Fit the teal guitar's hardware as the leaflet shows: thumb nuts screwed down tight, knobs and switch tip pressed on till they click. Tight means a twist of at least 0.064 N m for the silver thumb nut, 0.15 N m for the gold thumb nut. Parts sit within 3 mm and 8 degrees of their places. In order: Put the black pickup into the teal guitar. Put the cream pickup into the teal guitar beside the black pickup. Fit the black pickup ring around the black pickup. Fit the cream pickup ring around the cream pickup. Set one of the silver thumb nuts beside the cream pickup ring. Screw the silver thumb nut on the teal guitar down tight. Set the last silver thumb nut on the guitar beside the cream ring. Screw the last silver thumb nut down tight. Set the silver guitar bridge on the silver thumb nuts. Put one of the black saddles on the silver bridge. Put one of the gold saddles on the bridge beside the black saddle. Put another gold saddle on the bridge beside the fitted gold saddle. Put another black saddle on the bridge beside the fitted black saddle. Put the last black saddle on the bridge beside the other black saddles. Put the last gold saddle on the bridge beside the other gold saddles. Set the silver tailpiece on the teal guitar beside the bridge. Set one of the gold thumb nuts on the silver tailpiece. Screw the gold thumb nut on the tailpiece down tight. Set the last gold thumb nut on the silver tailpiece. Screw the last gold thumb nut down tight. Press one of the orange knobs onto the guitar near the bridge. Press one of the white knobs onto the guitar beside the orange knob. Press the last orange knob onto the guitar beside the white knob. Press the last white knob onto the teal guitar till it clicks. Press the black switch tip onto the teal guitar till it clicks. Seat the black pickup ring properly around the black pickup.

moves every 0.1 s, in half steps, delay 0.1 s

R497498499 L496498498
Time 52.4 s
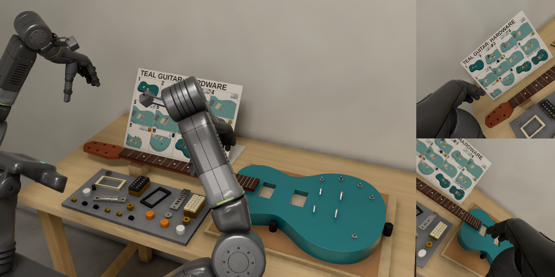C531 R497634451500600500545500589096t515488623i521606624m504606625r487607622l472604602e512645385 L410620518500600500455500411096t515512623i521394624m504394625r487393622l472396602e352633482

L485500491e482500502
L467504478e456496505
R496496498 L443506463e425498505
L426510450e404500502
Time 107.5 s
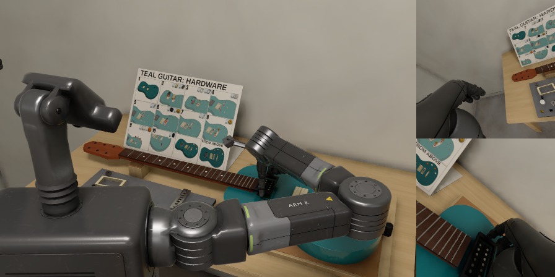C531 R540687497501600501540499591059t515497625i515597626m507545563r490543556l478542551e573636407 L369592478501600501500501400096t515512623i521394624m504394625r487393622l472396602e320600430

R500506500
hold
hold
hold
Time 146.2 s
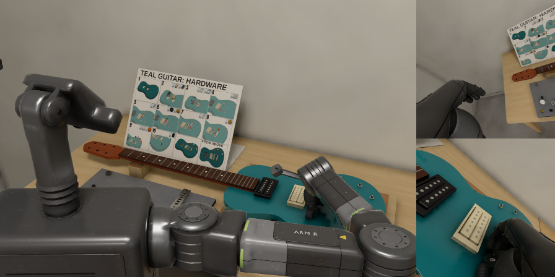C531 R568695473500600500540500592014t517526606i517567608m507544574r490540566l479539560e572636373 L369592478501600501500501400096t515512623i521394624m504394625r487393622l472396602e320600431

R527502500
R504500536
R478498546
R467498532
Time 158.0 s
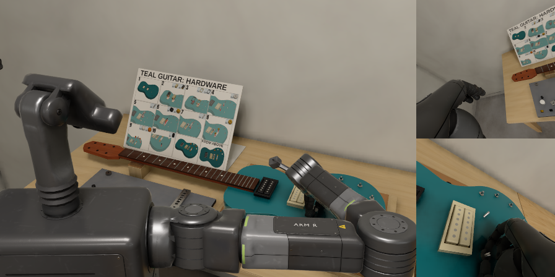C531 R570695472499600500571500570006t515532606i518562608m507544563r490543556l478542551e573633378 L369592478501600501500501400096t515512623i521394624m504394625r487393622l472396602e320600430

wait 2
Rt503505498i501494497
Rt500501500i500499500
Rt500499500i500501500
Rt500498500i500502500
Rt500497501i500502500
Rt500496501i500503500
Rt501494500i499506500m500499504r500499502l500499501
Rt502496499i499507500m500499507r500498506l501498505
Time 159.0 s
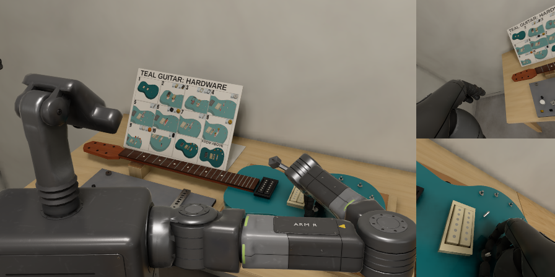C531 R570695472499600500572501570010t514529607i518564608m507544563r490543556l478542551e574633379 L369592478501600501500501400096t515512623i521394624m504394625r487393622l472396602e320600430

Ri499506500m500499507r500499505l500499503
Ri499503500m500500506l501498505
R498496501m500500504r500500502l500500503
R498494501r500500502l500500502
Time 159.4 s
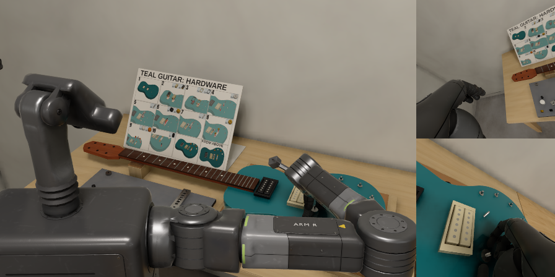C531 R570695472499600500571501570017t516525606i517571607m507543571r490541561l478540555e574633379 L369592478501600501500501400096t515512623i521394624m504394625r487393622l472396602e320600430

R498488501i500499500m500500502r500500502l500500502
R498482501i500498500r500500502
R500476500r500500502
R499474498l501500501
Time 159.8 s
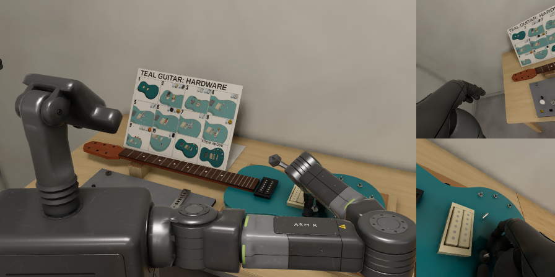C531 R570693472499600500571501570017t516525606i517570607m507543574r490541564l478540558e574633379 L369592478501600501500501400096t515512623i521394624m504394625r487393622l472396602e320600430

R497476499i500499500r500499501
R498486501r500499501
hold
hold
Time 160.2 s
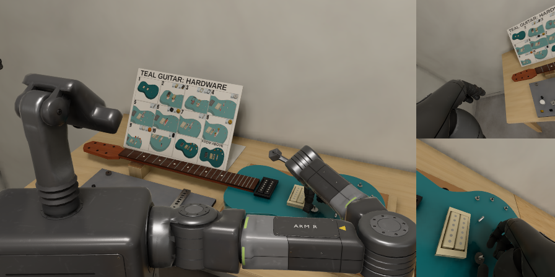C531 R570689472499600500571501570016t516525606i517569607m507543574r490541565l479540559e573633378 L369592478501600501500501400096t515512623i521394624m504394625r487393622l472396602e320600430

Rl500499500
R497496499
R494476501
R487456504t501499500i500502500
R463452516501494497500
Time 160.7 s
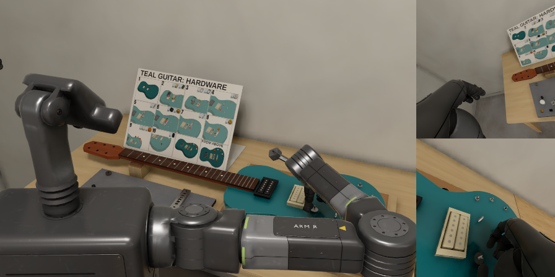C531 R570689472499600500571501570016t516525606i517568607m507543574r490540566l478539559e573633378 L369592478501600501500501400096t515512623i521394624m504394625r487393622l472396602e320600430

R437464526501486497500i500501500
R423478533502474495500
R423490533504466494500
R422498532505462491500
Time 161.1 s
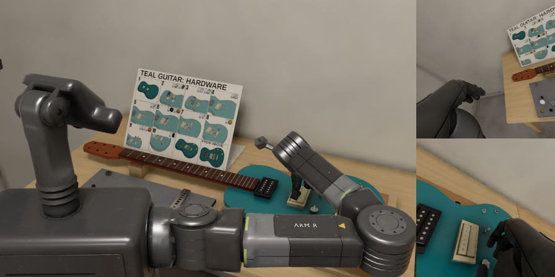C531 R560680476501600501565499576018t517524606i517570607m507543574r490540566l478539559e574634384 L369592478501600501500501400096t515512623i521394624m504394625r487393622l472396602e320600430

R421500530505462493500
R421498530505460493500
R422498532505460493500
R422498532505460493500
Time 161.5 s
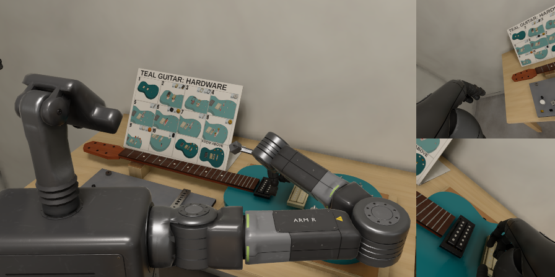C531 R544680483506600505542493591018t517524606i517570607m507543574r490540566l478539559e575636391 L369592478501600501500501400096t515512623i521394624m504394625r487393622l472396602e320600430

R424500531505460493500
R424500531505460493500
R423498529505462493500
R423498529505462493500
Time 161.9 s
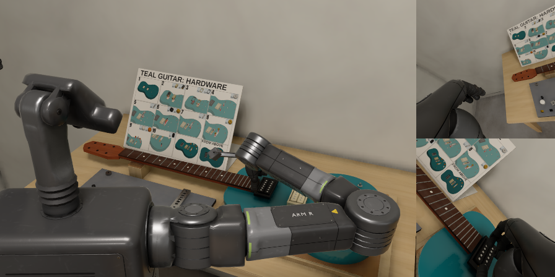C531 R531680489509599510518488598018t517524606i517570607m507543574r490540566l478539559e574639401 L369592478501600501500501400096t515512623i521394624m504394625r487393622l472396602e320600430

R424498531505460493500e489506554
R426498530505460493500
R424498531505460493500
R423500529504462494500
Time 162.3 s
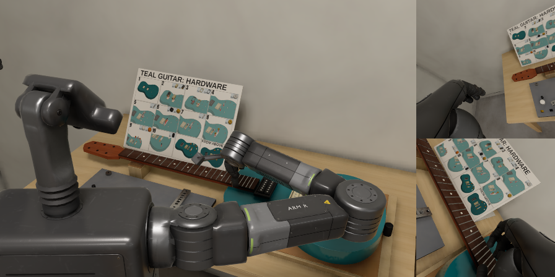C531 R515680495511598516490485598018t517524606i517570607m507543574r490540566l478539559e572641412 L369592478501600501500501400096t515512623i521394624m504394625r487393622l472396602e320600431

R425498528504462494500
R425498528505460493500
R426498530505460493500
R426500530505462493500
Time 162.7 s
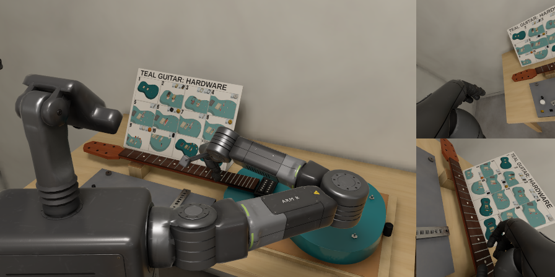C531 R498680502510597523459483590018t517524606i517570607m507543574r490540566l478539559e567643424 L369592478501600501500501400096t515512623i521394624m504394625r487393622l472396602e320600431

R426498530505462493500
R425498528505460493500
R425498528505460493500
R426498530505460493500e461500552
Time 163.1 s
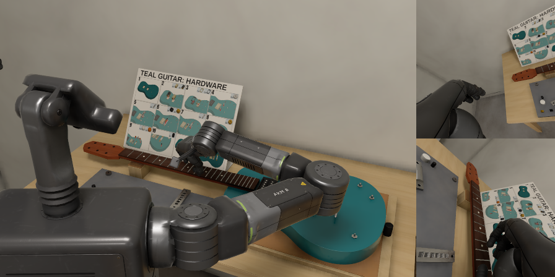C531 R483681509509596528435484575018t517524606i517570607m507543574r490540566l478539559e561645436 L369592478501600501500501400096t515512623i521394624m504394625r487393622l472396602e320600431

R427498529505462493500e458494552
R427498529505462493500
R426498527505462493500
R426496530505460493500
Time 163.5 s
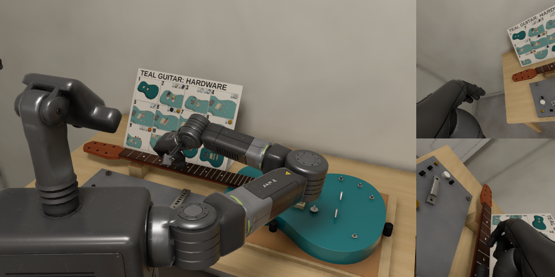C531 R467681515506594533417486553018t517524606i517570607m507543574r490540566l478539559e552644447 L369592478501600501500501400096t515512623i521394624m504394625r487393622l472396602e320600430

R427498529505460493500
R427498529505460493500
R428498526506462495500
R427496529506462495500
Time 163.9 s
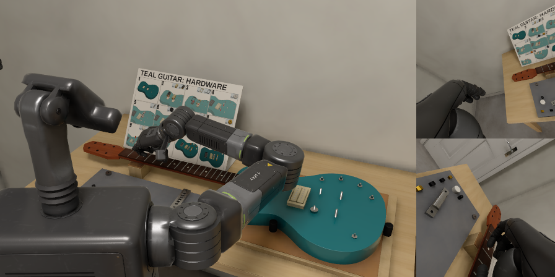C531 R452681522501593537404490527018t517524606i517570607m507543574r490540566l478539559e540644457 L369592478501600501500501400096t515512623i521394624m504394625r487393622l472396602e320600430

R429498528505462493500
R427498529505460493500
R428498531505460493500e413498536
R428498531505460493500
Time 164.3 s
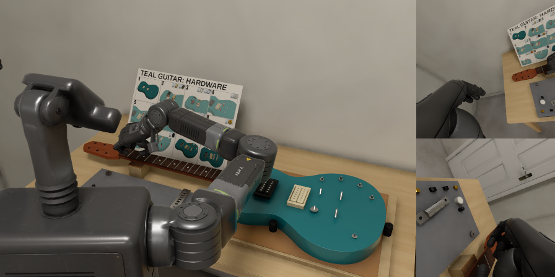C531 R437681528495592539400494500018t517524606i517570607m507543574r490540566l478539559e525645466 L369592478501600501500501400096t515512623i521394624m504394625r487393622l472396602e320600430

R428498531507462492500
R421508530506470495500
R419522531505480496500
R434548525501490497500
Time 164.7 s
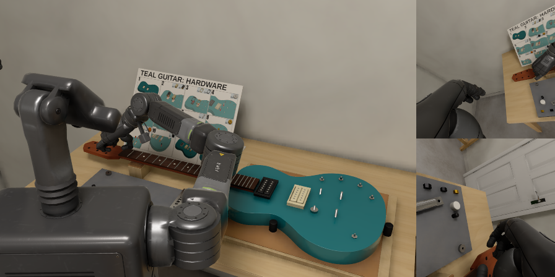C531 R423681534489591540403499477018t517524606i517570607m507543574r490540566l478539559e504645472 L369592478501600501500501400096t515512623i521394624m504394625r487393622l472396602e320600430

R460570518502496499500
R484578508
R499568503e487532495
R504550500e494522496
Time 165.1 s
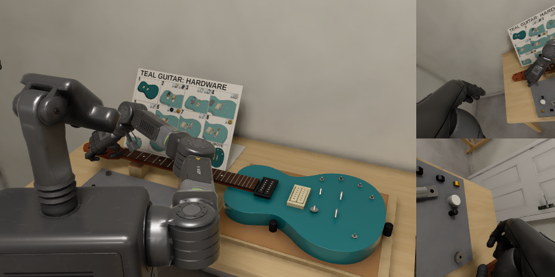C531 R411692539488591540405500470018t517524606i517570607m507543574r490540566l478539559e489651472 L368592478501600501500501400096t515512623i521394624m504394625r487393622l472396602e320600430

R504538498e494518496
R501520497e495512498
hold
hold
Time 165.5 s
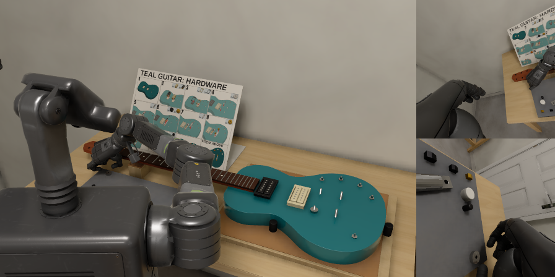C531 R411702539488591540405500470018t517524606i517570607m507543574r490540566l478539559e488654471 L369592478501600501500501400096t515512623i521394624m504394625r487393622l472396602e320600430

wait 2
R501498497
hold
R503500496
R505498496
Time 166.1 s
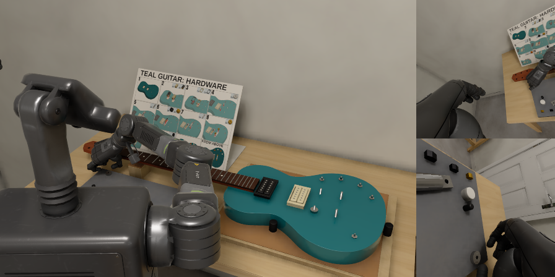C531 R411703539488591540405500470018t517524606i517570607m507543574r490540566l478539559e488655471 L369592478501600501500501400096t515512623i521394624m504394625r487393622l472396602e320600431

R505498496
hold
hold
R502500499500502500500
R503504501
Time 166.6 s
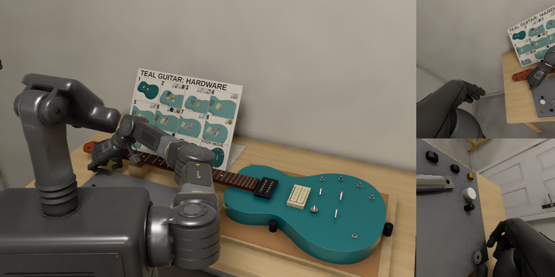C531 R411703539488591540405500470018t517524606i517570607m507543574r490540566l478539559e489655471 L369592478501600501500501400096t515512623i521394624m504394625r487393622l472396602e320600431

R503510501501502502500
R502514499
R502516499
R502514499
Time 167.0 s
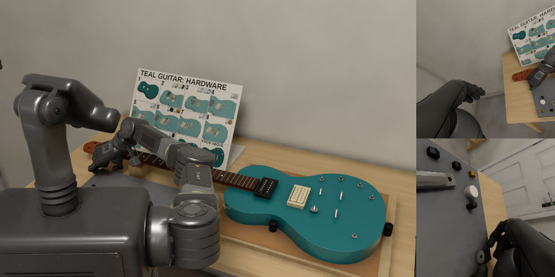C531 R411705539488591541404500471018t517524606i517570607m507543574r490540566l478539559e489656471 L369592478501600501500501400096t515512623i521394624m504394625r487393622l472396602e320600431

hold
R504504498
hold
Rt500504501i500496501
hold
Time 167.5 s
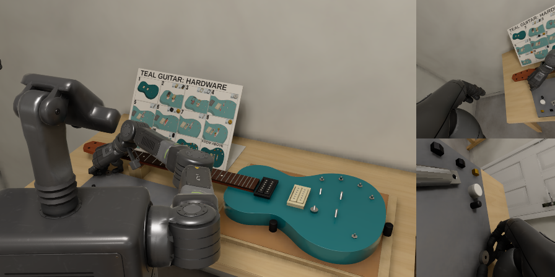C531 R411707539488590541404500471017t517524606i517570607m507543574r490540566l478539559e489657470 L369592478501600501500501400096t515512623i521394624m504394625r487393622l472396602e320600431

Rt500504500i501496500
Rt500503500i501495500
hold
Rt500502500i500496501
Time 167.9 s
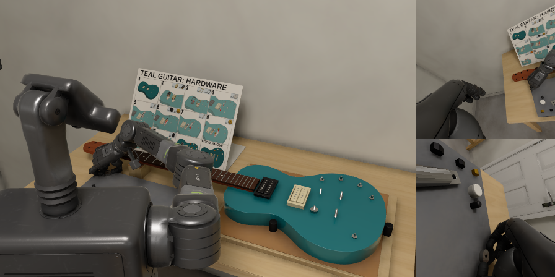C531 R411707539488590541404500471011t517528606i518565607m507543574r490540566l478539559e488657470 L369592478501600501500501400096t515512623i521394624m504394625r487393622l472396602e320600431

Rt500502500
Rt500499500i500499500
Rt500501498i500497498m500500498r500500499l500501499
R504500500t501504497i501495497m500500497r500500497l501500497
R504496498m500500497l501501497
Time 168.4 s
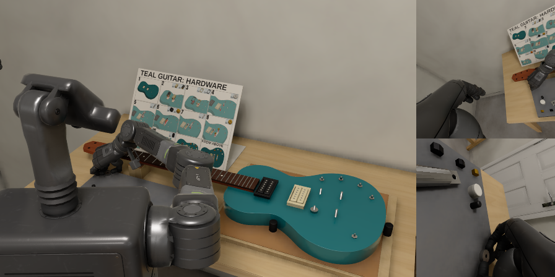C531 R411707539488590541404500471009t517529606i518562607m507543574r490540566l478539559e488657470 L369592478501600501500501400096t515512623i521394624m504394625r487393622l472396602e320600431

R502490499t501505499i501495499m500500497r500500497
R502484499t500503499m500500497r500500497l501501498
R502478499i501496499m500500497l500500498
R501476497t499501499i500497499m500500497r500500497l500500498
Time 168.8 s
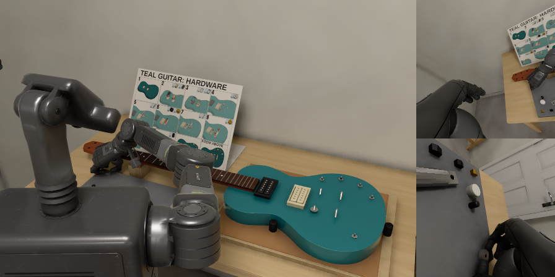C531 R411706539488590541404500471007t518531606i518562607m507543570r490540562l479540556e489657471 L369592478501600501500501400096t515512623i521394624m504394625r487393622l472396602e320600431

R501472497t499500500m500500497r500501498l500500498
R501476497m500501498l500501499
Rt500502500i501496499r500502499
Rt500502499r500501500
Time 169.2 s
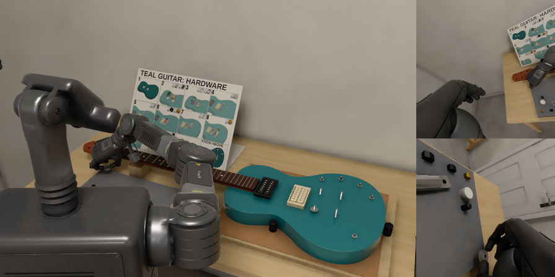C531 R411701539488590541404500471007t517530606i518562608m507544566r490541559l478541553e489655471 L369592478501600501500501400096t515512623i521394624m504394625r487393622l472396602e320600430

hold
hold
R501474497
R503448496500502500500
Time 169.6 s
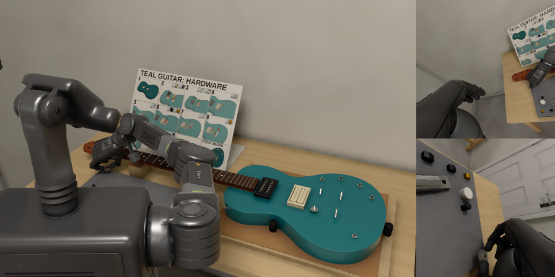C531 R411701539488590541404500471007t517531607i518562608m507544566r490542559l478541553e489655471 L369592478501600501500501400096t515512623i521394624m504394625r487393622l472396602e320600431

R507422496500506500500e517456507
R514416493500514500500e532450507
R537420489500524500500
R557438481501532502500
